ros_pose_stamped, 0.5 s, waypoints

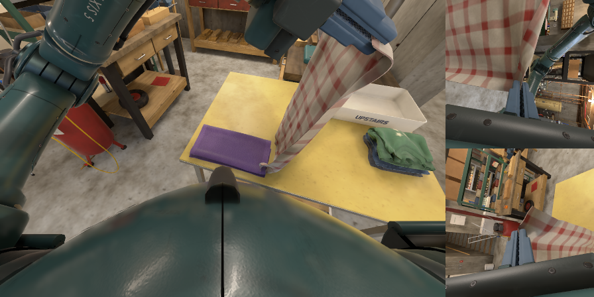R 542 -265 1329, 66 63 -41, 16 -65 -74, 2. L 287 -155 1266, -4 -91 -40, -32 -37 87, 3. Base. Head 0 54. Camera 102 0 1324, 58 0 -81, 0 -100 0
right_pose: {position: {x: 0.5417, y: -0.2650, z: 1.3294}, orientation: {x: -0.837, y: 0.081, z: -0.354, w: 0.410}}
right_gripper: {position: 0.0019}
left_pose: {position: {x: 0.2874, y: -0.1551, z: 1.2657}, orientation: {x: 0.824, y: -0.146, z: 0.075, w: 0.542}}
left_gripper: {position: 0.0029}
base: {forward: 0.0000, left: 0.0000, turn_left: 0.000}
head: {pan: -0.001, tilt: 0.948}

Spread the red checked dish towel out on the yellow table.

right_pose: {position: {x: 0.5427, y: -0.2650, z: 1.3294}, orientation: {x: -0.837, y: 0.082, z: -0.353, w: 0.411}}
right_gripper: {position: 0.0000}
left_pose: {position: {x: 0.2884, y: -0.1541, z: 1.2657}, orientation: {x: 0.825, y: -0.146, z: 0.075, w: 0.542}}
left_gripper: {position: 0.0044}
head: {pan: -0.001, tilt: 0.947}
